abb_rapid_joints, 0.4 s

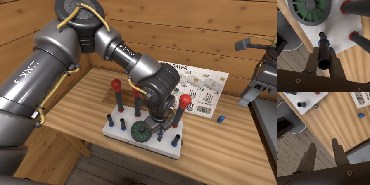R joints 144 38 -119 126 -73 37 -65, 409 -270 423, 0 -1 -100, 84 -54 0, 34. L joints 109 -6 -111 116 -58 -2 73, 387 -47 208, 10 -14 -99, 66 -73 17, 21. Torso joints 820. Base. Camera 130 11 696, 68 10 -73, 14 -99 0
T_ROB_R: MoveAbsJ [144.1,38.2,-118.7,125.8,-72.5,37.4,-64.8], vmax, fine, tool0;
T_ROB_R: g_MoveTo 34.0;
T_ROB_L: MoveAbsJ [108.8,-6.2,-110.5,116.2,-58.0,-1.8,72.8], vmax, fine, tool0;
T_ROB_L: g_MoveTo 21.0;
Set_torso [819.6];
Set_base [0.0,0.0,0.0];

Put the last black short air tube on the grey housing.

T_ROB_R: MoveAbsJ [144.2,38.2,-118.7,125.8,-72.5,37.4,-64.8], vmax, fine, tool0;
T_ROB_L: MoveAbsJ [106.5,-7.0,-112.6,115.4,-57.1,-4.2,72.1], vmax, fine, tool0;
T_ROB_L: g_MoveTo 0.0;
Set_base [0.1,0.0,0.0];
